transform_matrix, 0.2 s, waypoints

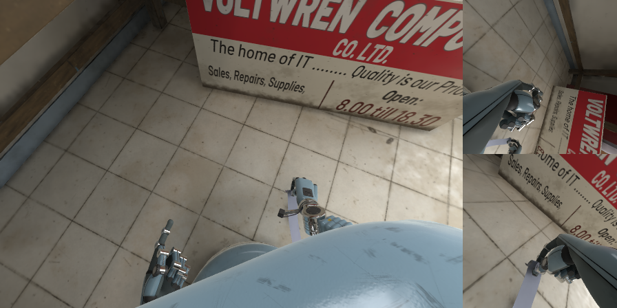R 338 -317 89, -15 10 -98, 82 -54 -18, 0, tips 19 82 126, 21 97 127, 7 72 71, -10 65 58, -22 63 51. L 294 99 445, 54 -80 27, -62 -16 77, 0, tips 34 -119 86, 32 -167 127, 6 -63 69, -9 -58 63, -21 -58 57. Head -20 69. Camera 281 -19 925, 34 -13 -93, -34 -94 0
right matrix: 0.549 0.822 -0.154 0.338 0.836 -0.540 0.097 -0.317 -0.004 -0.182 -0.983 0.089; gripper: 0.000; thumb: 0.019 0.082 0.126; index: 0.021 0.097 0.127; middle: 0.007 0.072 0.071; ring: -0.010 0.065 0.058; little: -0.022 0.063 0.051
left matrix: 0.572 -0.616 0.542 0.294 0.584 -0.158 -0.796 0.099 0.576 0.772 0.269 0.445; gripper: 0.000; thumb: 0.034 -0.119 0.086; index: 0.032 -0.167 0.127; middle: 0.006 -0.063 0.069; ring: -0.009 -0.058 0.063; little: -0.021 -0.058 0.057
head: -0.352 1.200

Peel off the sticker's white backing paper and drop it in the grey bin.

right matrix: 0.541 0.824 -0.168 0.341 0.841 -0.530 0.109 -0.317 0.001 -0.201 -0.980 0.100; thumb: 0.018 0.096 0.119; index: 0.021 0.080 0.121; middle: 0.008 0.071 0.068
left matrix: 0.572 -0.615 0.542 0.294 0.584 -0.159 -0.796 0.099 0.576 0.772 0.268 0.445; index: 0.032 -0.167 0.128; middle: 0.006 -0.062 0.069
